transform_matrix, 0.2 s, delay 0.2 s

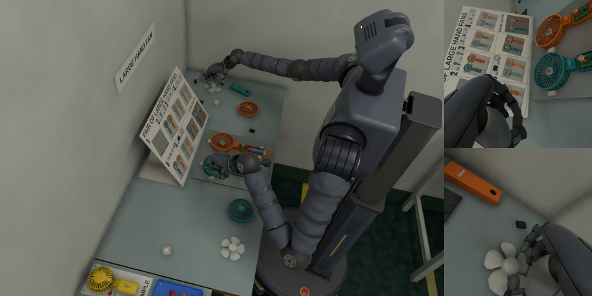R 705 -409 25, 2 0 -100, 100 0 2, 23, tips 17 20 106, 16 74 108, 6 44 74, -10 40 66, -21 39 59. L 421 185 138, 28 21 -94, -70 71 -5, 0, tips 17 -40 106, 19 -52 108, 7 -44 68, -10 -42 60, -21 -41 55. Base. Camera 159 880 1169, 22 -61 -76, -91 -40 6
right matrix: 0.003 1.000 0.023 0.705 1.000 -0.003 -0.001 -0.409 -0.001 0.023 -1.000 0.025; gripper: 0.023; thumb: 0.017 0.020 0.106; index: 0.016 0.074 0.108; middle: 0.006 0.044 0.074; ring: -0.010 0.040 0.066; little: -0.021 0.039 0.059
left matrix: -0.654 -0.703 0.279 0.421 -0.673 0.709 0.210 0.185 -0.345 -0.051 -0.937 0.138; gripper: 0.000; thumb: 0.017 -0.040 0.106; index: 0.019 -0.052 0.108; middle: 0.007 -0.044 0.068; ring: -0.010 -0.042 0.060; little: -0.021 -0.041 0.055
base: 0.000 0.000 0.000

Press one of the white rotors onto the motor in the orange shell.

right matrix: 0.003 0.999 0.032 0.704 1.000 -0.003 0.000 -0.408 0.000 0.032 -0.999 0.001; thumb: 0.016 0.021 0.107; index: 0.016 0.074 0.107
left thumb: 0.018 -0.042 0.105; index: 0.019 -0.050 0.106
